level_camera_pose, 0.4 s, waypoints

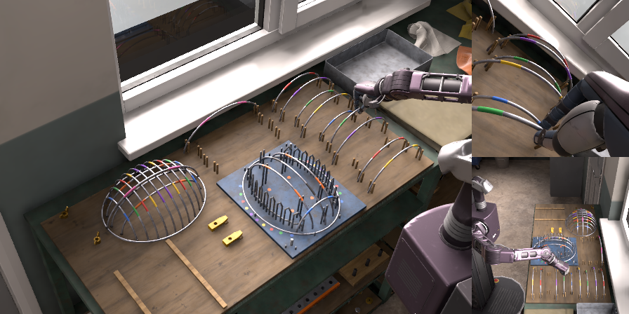R 383 1140 1267, -7 99 8, -52 -10 85, 0, tips 13 32 105, 14 45 106, 5 37 56, -8 34 51, -18 34 46. Base. Camera 1269, 2 73 68, 100 -3 0
R596785567493599508448490585000t500500500i500500500m500500500r500500500l500500500 B500500500

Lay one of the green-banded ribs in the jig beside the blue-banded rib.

R596781567t500506498i501492497r500501499
